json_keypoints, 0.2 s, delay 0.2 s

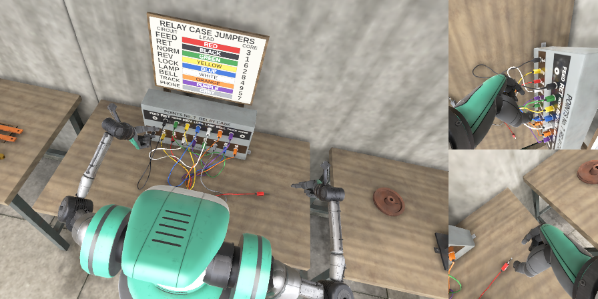R 468 -390 1019, 24 70 -67, 58 -66 -48, 28, tips 15 17 124, 15 76 126, 7 44 74, -10 40 66, -22 39 60. L 532 255 1083, 61 -73 -31, 2 -37 93, 27, tips 15 -17 125, 15 -76 125, 6 -43 74, -10 -40 66, -21 -39 59. Base. Camera -197 -78 2055, 60 2 -80, 18 -98 11
{"right": {"points": [439.4, -474.1, 1099.8, 453.9, -374.3, 1030.5, 481.7, -405.7, 1007.6], "thumb": [14.7, 17.3, 124.2], "index": [15.3, 76.2, 125.6], "middle": [6.5, 44.0, 74.5], "ring": [-9.8, 40.0, 66.1], "little": [-21.5, 38.8, 59.6]}, "left": {"points": [458.9, 342.2, 1119.5, 532.6, 245.7, 1104.4, 531.5, 263.3, 1060.7], "thumb": [14.9, -17.4, 124.5], "index": [15.2, -75.9, 125.3], "middle": [5.9, -43.1, 74.1], "ring": [-9.9, -39.9, 66.0], "little": [-21.5, -39.4, 59.2]}, "base": [0.0, 0.0, 0.000]}

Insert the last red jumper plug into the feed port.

{"right": {"points": [440.8, -474.9, 1098.7, 455.3, -375.2, 1029.3, 482.9, -406.3, 1006.5], "thumb": [14.8, 17.4, 124.2], "index": [15.2, 75.5, 125.6], "middle": [6.5, 44.0, 74.6], "ring": [-9.9, 39.9, 66.1], "little": [-21.0, 38.9, 59.0]}, "left": {"points": [463.8, 259.0, 1118.8, 512.1, 151.6, 1085.5, 517.8, 177.0, 1045.8], "thumb": [15.0, -17.2, 124.5], "index": [15.5, -75.5, 125.3], "middle": [5.8, -43.2, 74.3], "ring": [-10.0, -40.3, 65.6], "little": [-21.4, -39.4, 59.1]}}
